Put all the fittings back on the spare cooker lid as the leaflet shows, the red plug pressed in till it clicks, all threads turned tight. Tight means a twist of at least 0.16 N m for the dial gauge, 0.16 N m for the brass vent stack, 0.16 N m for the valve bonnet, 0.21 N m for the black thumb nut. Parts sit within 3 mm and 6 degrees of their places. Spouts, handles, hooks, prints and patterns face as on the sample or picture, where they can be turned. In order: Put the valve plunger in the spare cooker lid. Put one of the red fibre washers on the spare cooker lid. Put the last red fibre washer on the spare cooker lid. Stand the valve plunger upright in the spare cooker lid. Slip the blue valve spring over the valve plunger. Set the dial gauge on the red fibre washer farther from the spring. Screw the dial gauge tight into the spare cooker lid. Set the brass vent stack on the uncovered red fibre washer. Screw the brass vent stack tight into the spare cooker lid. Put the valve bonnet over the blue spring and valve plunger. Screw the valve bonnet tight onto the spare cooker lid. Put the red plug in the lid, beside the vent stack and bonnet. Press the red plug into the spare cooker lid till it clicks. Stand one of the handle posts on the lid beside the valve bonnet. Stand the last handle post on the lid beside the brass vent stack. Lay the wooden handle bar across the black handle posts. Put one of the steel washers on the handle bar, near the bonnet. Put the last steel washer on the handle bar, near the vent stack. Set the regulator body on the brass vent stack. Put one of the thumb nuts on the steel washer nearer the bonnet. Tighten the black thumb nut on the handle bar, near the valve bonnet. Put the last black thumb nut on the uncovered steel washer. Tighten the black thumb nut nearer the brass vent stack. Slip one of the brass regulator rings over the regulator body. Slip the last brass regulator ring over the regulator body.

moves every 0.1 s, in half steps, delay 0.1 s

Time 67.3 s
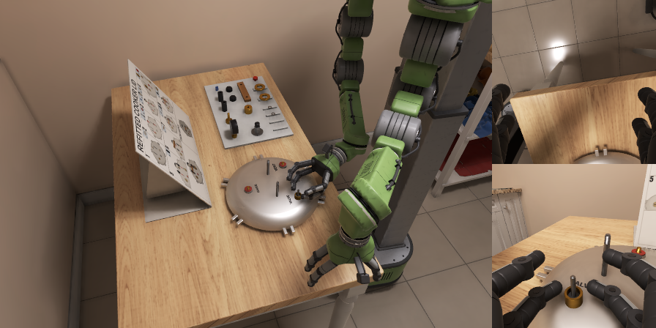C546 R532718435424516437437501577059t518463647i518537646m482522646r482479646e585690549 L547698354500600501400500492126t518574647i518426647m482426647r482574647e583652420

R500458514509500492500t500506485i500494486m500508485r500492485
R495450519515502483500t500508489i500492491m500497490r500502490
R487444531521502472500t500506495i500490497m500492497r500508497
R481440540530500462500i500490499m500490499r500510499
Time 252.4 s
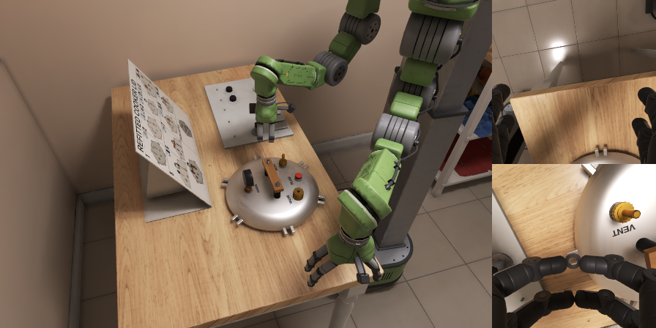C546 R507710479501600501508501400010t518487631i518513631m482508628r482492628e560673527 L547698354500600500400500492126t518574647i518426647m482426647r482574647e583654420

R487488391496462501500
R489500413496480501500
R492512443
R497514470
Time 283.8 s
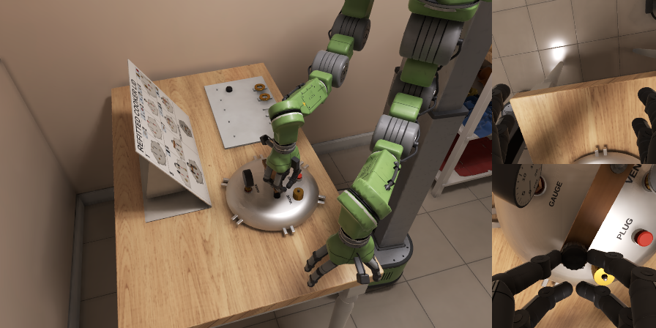C546 R517710432500600500587500549023t518481647i518520647m482510644r482490644e556656499 L547698354500600501400500493126t518574647i518426647m482426647r482574647e583655420

R486500500498612500500t500511496i500486495m500497498r500503498
R485500505498612500500t500512495i500485494m500496498r500504498
R487498506500612500500t500512496
R488498510500614500500i500484494r500503499
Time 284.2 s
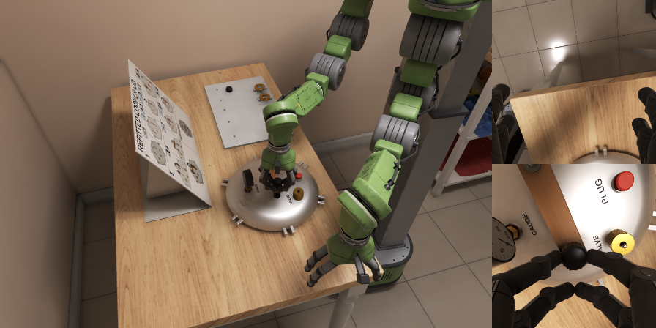C546 R513710432500600500595500468022t518482647i518519646m482507642r482493642e554657498 L547698354500600501400500493126t518574647i518426647m482426647r482574647e583655420

R488498512500612500500t500513495i500483494m500497499r500504499
R491498516500612500500
R495498517500612500500t500512495i500484494r500502499
R497498519498612500500t501511496i500485495m500499500r500501500
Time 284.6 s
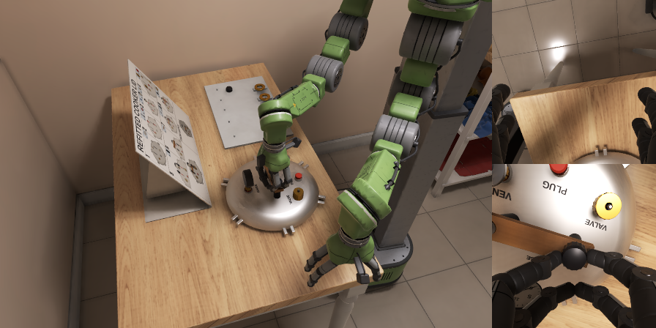C546 R511710434500600500538500408022t518482647i518520646m482507642r482494642e552660499 L547698354500600501400500493126t518574647i518426647m482426647r482574647e583655420

R501498518498612500500i500486495r500501500
R503498520500612500500r500501500
R507500519500612500500t500510497i500487496m500499500r500499500
R511500516500612500500i500487496m500501500
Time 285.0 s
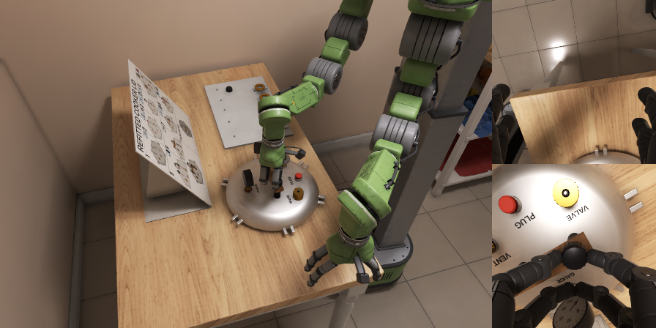C546 R511711438500600500456500410022t519482647i518520647m482507643r482493643e553664501 L547698354500600501400500493126t518574647i518426647m482426647r482574647e583655420

R513498514500614500500t500509497i500488496
R514498512500614500500i500489497m500502501r500499501
R514500508500586500500t500508497r500498501
R507500505500542500500
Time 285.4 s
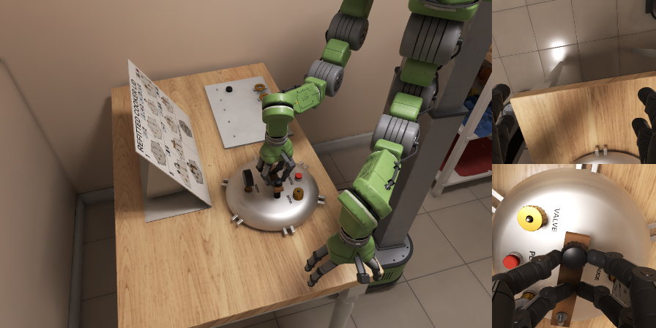C546 R514711440500600500406500467022t518482647i518520647m482509643r482491643e555667503 L547698354500600501400500492126t518574647i518426647m482426647r482574647e583655420

Rm500501500
Ri500490497m500501500
hold
R500498502500498500500t500504499i500495499
R500498502500494500500t500501500i500499500m500499500
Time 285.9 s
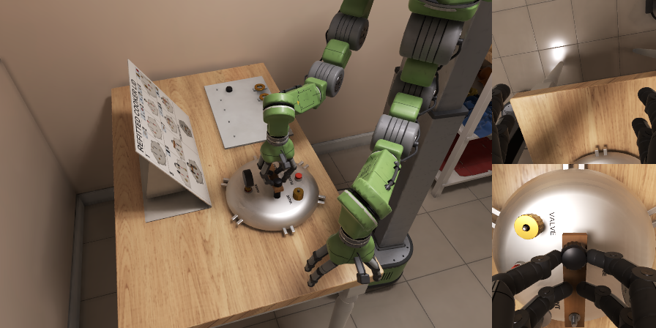C546 R514711440500600500404500471022t518482647i518520647m482510644r482491644e555667503 L547698354500600501400500492126t518574647i518426647m482426647r482574647e583655420

R500496502500486500500t500499500i500501500m500501500r500499500
R498496500500478500500t500498500i500502500m500502500r500498500
R496494499500456500500t500498499i500502499m500503500r500497500
R491492495500422500500t500497499i500503499m500503500r500496500
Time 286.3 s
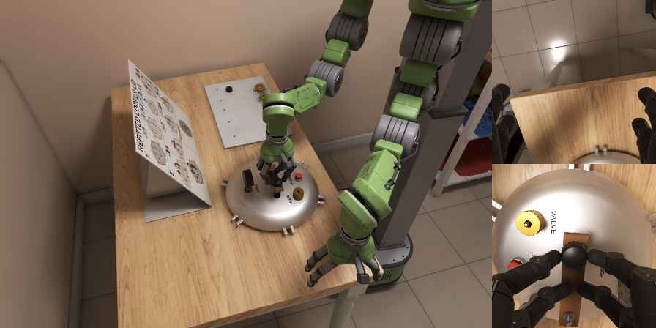C546 R513710440500600500409500458026t518479647i518522647m482511644r482489644e554666503 L547698354500600501400500493126t518574647i518426647m482426647r482574647e583655420

R490492492498398500500t500496500i500504500m500509502r500491502
R492494489500392500500t500497500i500502500m500510502r500490502
R494494487500390500500t500499500m500509502r500491502
R498496486500390500500
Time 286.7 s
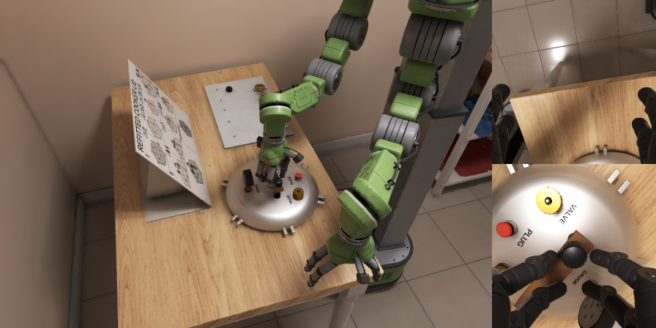C546 R511709438500600500462500408033t518476647i518525646m482519645r482481645e552662500 L547698354500600501400500492126t518574647i518426647m482426647r482574647e583655420

R502498486500390500500m500503501r500497501
R504498487498390500500m500502501
R508496488498390500500
R512498490500390500500r500499500
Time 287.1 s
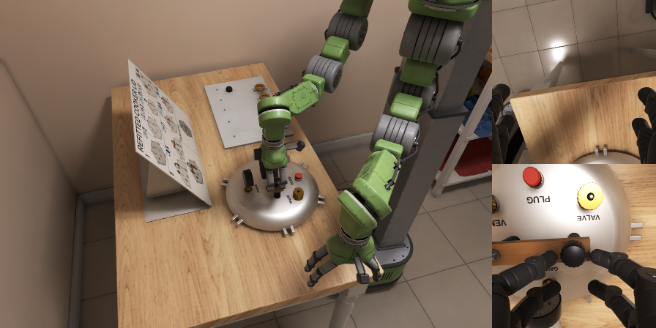C546 R511709434500600500543500410033t518476647i518525646m482523646r482477646e552659498 L547698354500600501400500492126t518574647i518426647m482426647r482574647e583655420

R514498489500390500500
R515498493500390500500
R516498497500390502500
R518498501500392500500
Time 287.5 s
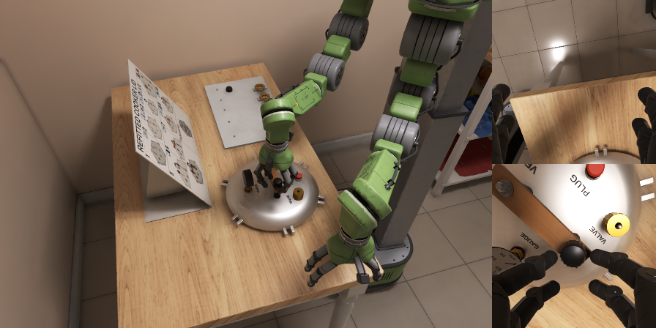C546 R514709432500600500596500471033t518476647i518524646m482524647r482476646e554657497 L547698354500600501400500492126t518574647i518426647m482426647r482574647e583655420

R519500503500392500500
R517498507500390500500
R518498511500390500500
R515498514500390500500
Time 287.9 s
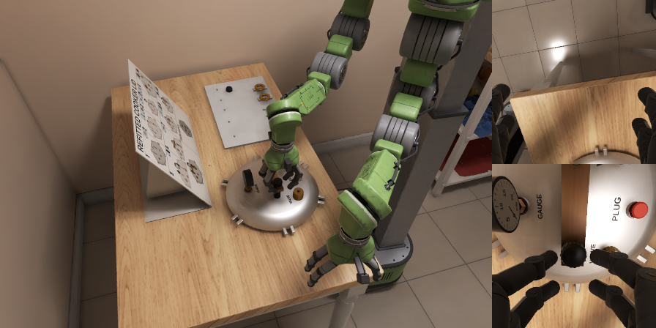C546 R517709432500600500586500551033t518476647i518524646m482524647r482476646e556656499 L547698354500600501400500492126t518574647i518426647m482426647r482574647e583655420

R513500514500390500500
R509498517500390500500
R505498519500390500500
R502498520500390500500
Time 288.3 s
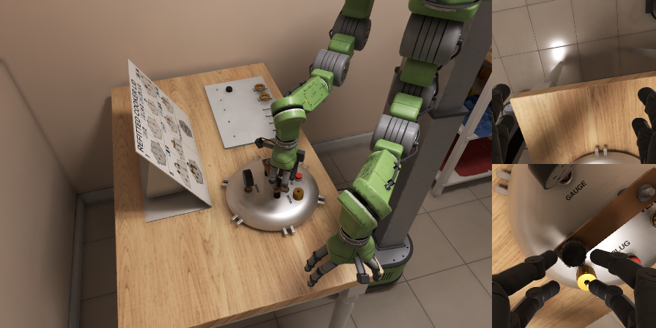C546 R519709435500600500521500598033t518476647i518524646m482524647r482476646e558655502 L547698354500600501400500492126t518574647i518426647m482426647r482574647e583655420

R499498518500390500500
R497500517500390500500
R493500516500390500500
R490500514500390500500
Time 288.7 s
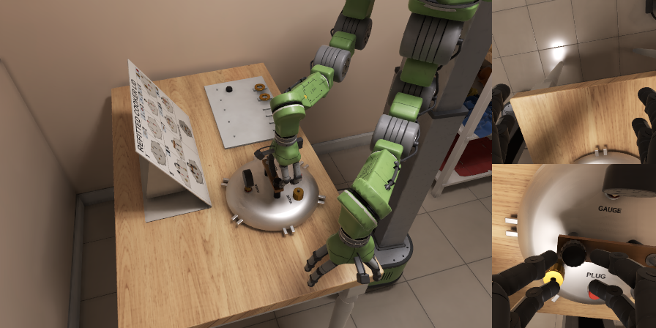C546 R519709439500600500442500581033t518476647i518524646m482524647r482476646e558653505 L547698354500600501400500492126t518574647i518426647m482426647r482574647e583655420

R488504512500390500500
R485506509500390500500
R489504506500416500500
R497502505500460500500
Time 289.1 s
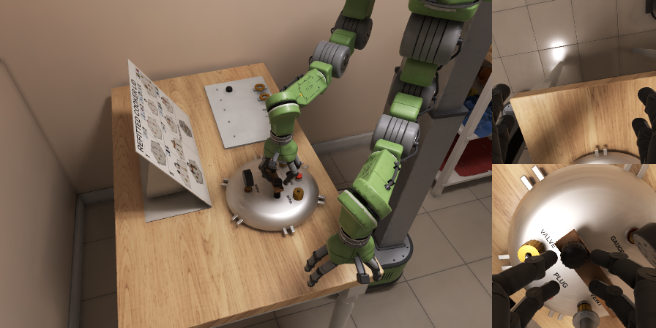C546 R516710440500600500401500514033t518476647i518524646m482524647r482476646e557650506 L547698354500600501400500492126t518574647i518426647m482426647r482574647e583655420

hold
hold
hold
Rt500505500i500495500m500495500r500504500
hold
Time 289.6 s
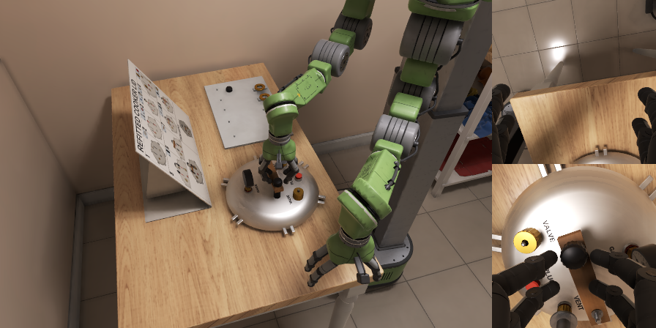C546 R515710441500600500400500504033t518476647i518524646m482524647r482476646e557650506 L547698354500600501400500492126t518574647i518426647m482426647r482574647e583655420

Rt500505500m500495500r500504500
Rt500504500i500495500m500496500r500504500
Rt500502499i500497499m500497499r500502499
Rt500506498i500491497m500492497r500508498
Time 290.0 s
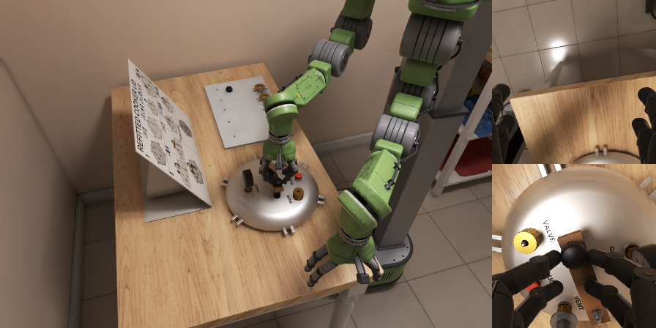C546 R515710441500600500400500504024t518481647i518521647m482518647r482481646e557650506 L547698354500600501400500492126t518574647i518426647m482426647r482574647e583655420

Rt500511495i500485494m500487494r500513495
Rt500512496i500483494m500487495r500513495
R504498501500524502500t500513495i500483494m500490496r500510496
R512498498500570502500t500512496m500495499
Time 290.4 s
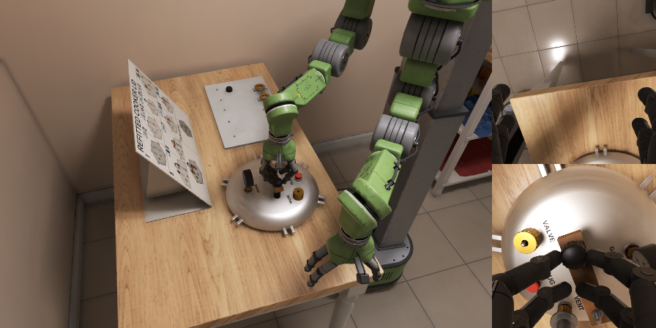C546 R515711441500600500400500507022t518482646i518519646m482506642r482492642e557651506 L547698354500600501400500492126t518574647i518426647m482426647r482574647e583655420

R515498495498602500500r500504499
R515498493498612500500
R512498490500612500500
R510498488500612500500
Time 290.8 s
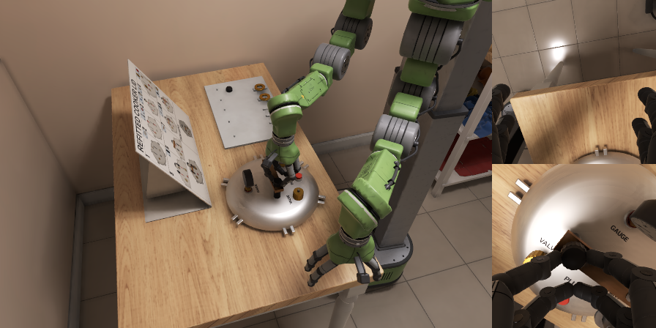C546 R518711439500600500431500573021t518482646i518519646m482505642r482493642e558654505 L547698354500600501400500492126t518574647i518426647m482426647r482574647e583655420

R508498486498612500500
R503498485498614500500
R500498486500614500500
R498498486500612500500
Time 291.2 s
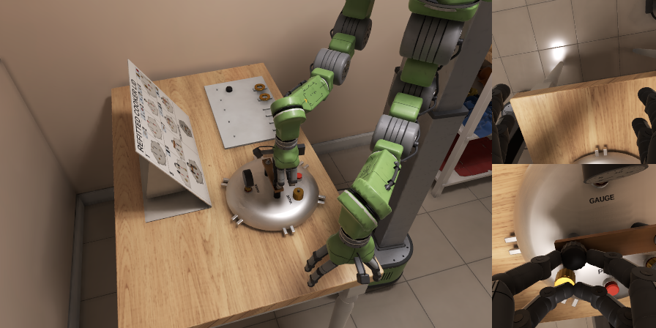C546 R520711435500600500509500600021t518482646i518519646m482506642r482493642e558657502 L547698354500600501400500492126t518574647i518426647m482426647r482574647e583655420

R494498487500612500500
R490498490500614500500
R489498494500612500500
R487498496500612502500
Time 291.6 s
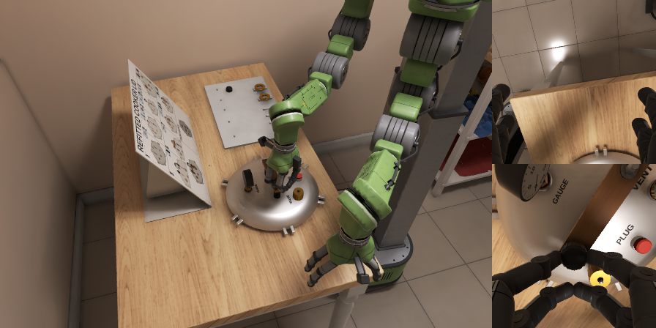C546 R518711432500600500581500559021t518482646i518519646m482506642r482493643e556657499 L547698354500600501400500493126t518574647i518426647m482426647r482574647e583655420

R486498498500614502500
R484498503498614500500t501511496i500485495m500498499r500503499
R485498507498612500500
R488498510500612500500
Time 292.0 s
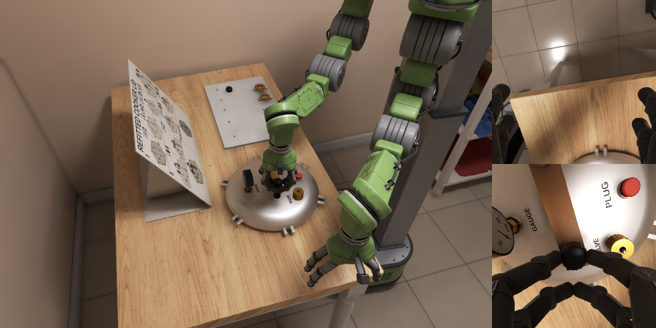C546 R514711431500600500598500478021t518482646i518519646m482506642r482493643e554659498 L547698354500600501400500492126t518574647i518426647m482426647r482574647e583655420

R488498512500612500500r500502499
R491498516500612500500
R495498517500614500500
R497498519500614500500t500510496i500485495m500498499
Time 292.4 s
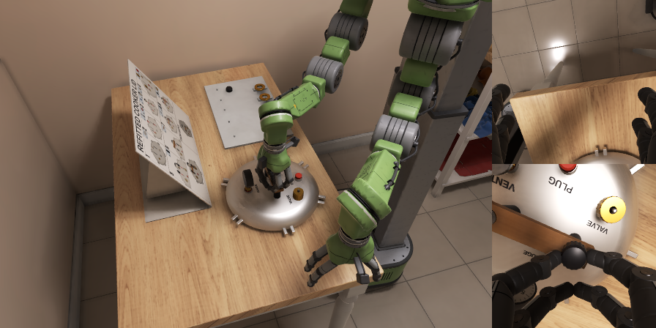C546 R511711434500600500548500412021t519482646i518519646m482506642r482492643e552661499 L547698354500600501400500493126t518574647i518426647m482426647r482574647e583655420

R502498520498612500500
R505498519498612500500
R507498519500612500500
R511498516500612500500
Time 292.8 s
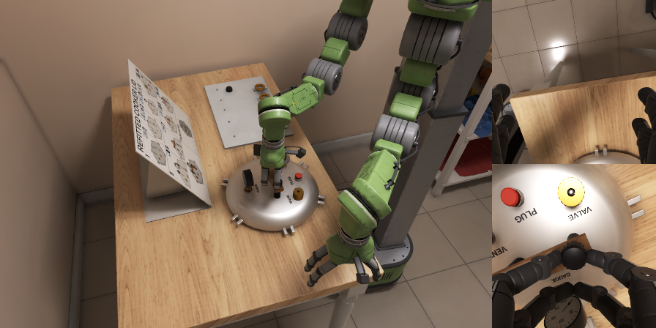C546 R511711438500600500466499406021t518482646i518519646m482506642r482492643e553664501 L547698354500600501400500493126t518574647i518426647m482426647r482574647e583655420

R515498514500612500500
R516498511500612500500
R514498508500588500500t500511496i500484494m500497498r500504498
R507498505500542500500
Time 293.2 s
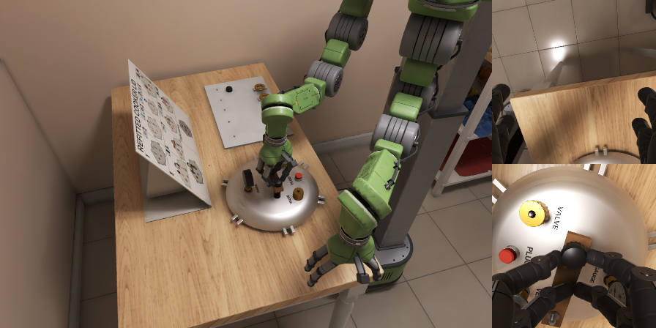C546 R513711440499600500408500461021t518482646i518519646m482506642r482492643e555667503 L547698354500600501400500492126t518574647i518426647m482426647r482574647e583655420

hold
Rt500512496i500483494m500496499
hold
R502498502498498500500t500506498i500491497m500498499r500502499
R500498502498494500500t500500499i500500501m500500499r500501500
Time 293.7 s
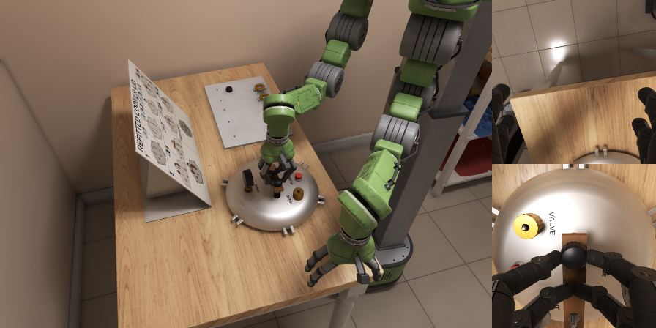C546 R514711440500600500404500471021t518482647i518519646m482506642r482493642e555668503 L547698354500600501400500492126t518574647i518426647m482426647r482574647e583655420

R500496500500488500500t500499500i500501500m500501500r500499500
R498494500500480500500t500499500i500501500m500502500r500498500
R496494499500456500500t500498500i500502499m500502500r500497500
R491494495500422500500i500502499m500503500r500497500
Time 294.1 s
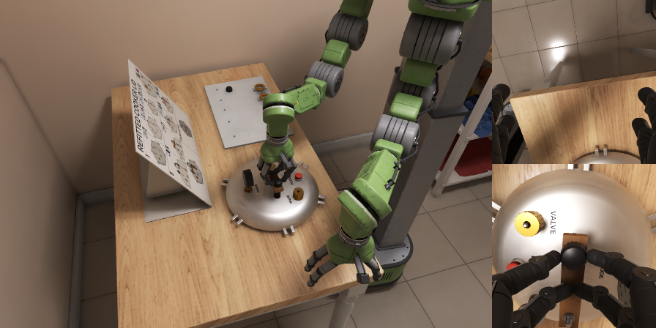C546 R513710440500600500409500458026t518479647i518521647m482507642r482491643e554667503 L547698354500600501400500492126t518574647i518426647m482426647r482574647e583655420

R491492494500402500500t500495499i500505499m500511502r500490502
R492492491500394500500t500496500i500504500m500513503r500489503
R494494489500392500500t500498500i500502500m500512503r500489503
R498496486500394500500m500508502r500493502
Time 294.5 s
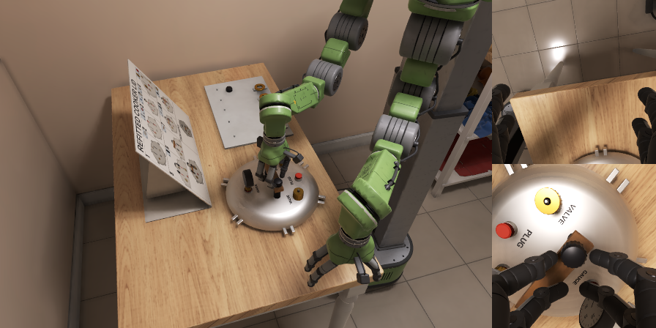C546 R511709438500600500461500408034t518475646i518525646m482518644r482482645e553663500 L547698354500600501400500492126t518574647i518426647m482426647r482574647e583655420

R500498486500394500500r500496501
R504498487500394500500m500503501r500497501
R508498488500394500500
R510498488500394500500
